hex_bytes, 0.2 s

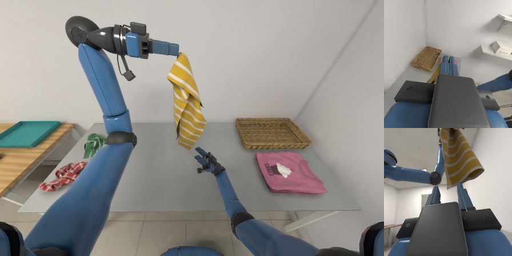R 32 550 410, -61 -79 3, 9 -4 100, 40. L -52 82 438, 97 17 18, 18 0 -98, 2. Base. Head 0 42. Camera 1650, 0 67 74, 100 0 0

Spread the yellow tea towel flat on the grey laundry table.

7AC8018F07F68137EB91E800800800800800800FFF800800800800800
